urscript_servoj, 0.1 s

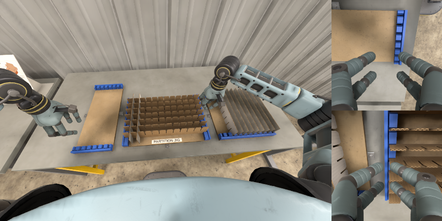R joints 62 57 -67 108 -104 93 137, 452 -246 114, 0 0 -100, -2 100 0, 9, tips 18 -13 131, 19 13 131, -19 13 131, -19 -12 131. L joints 84 95 -82 131 -89 91 -143, 339 356 181, 0 0 -100, -100 -2 0, 34, tips 19 25 131, 19 -25 131, -19 -25 131, -19 25 131. Torso joints 739. Base. Head -4 57. Camera 123 -4 594, 54 -4 -84, -7 -100 0
servoj([1.0775, 1.0026, -1.1712, 1.8932, -1.8211, 1.6230, 2.3828]) # right
rq_move(235) # right
set_thumb([0.018, -0.013, 0.131]) # right
set_index([0.019, 0.013, 0.131]) # right
set_middle([-0.019, 0.013, 0.131]) # right
set_ring([-0.019, -0.012, 0.131]) # right
servoj([1.4590, 1.6554, -1.4373, 2.2867, -1.5513, 1.5828, -2.4929]) # left
rq_move(176) # left
set_thumb([0.019, 0.025, 0.131]) # left
set_index([0.019, -0.025, 0.131]) # left
set_middle([-0.019, -0.025, 0.131]) # left
set_ring([-0.019, 0.025, 0.131]) # left
set_torso([0.739])
set_base([0.000, 0.000, 0.0000])
set_head([-0.0702, 0.9973])

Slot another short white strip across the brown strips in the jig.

servoj([1.0511, 1.1472, -1.1426, 1.8565, -1.7851, 1.5822, 2.2238]) # right
servoj([1.4589, 1.6543, -1.4373, 2.2865, -1.5523, 1.5836, -2.4921]) # left
set_thumb([0.019, 0.026, 0.131]) # left
set_middle([-0.019, -0.026, 0.131]) # left
set_base([0.000, 0.000, -0.0001])
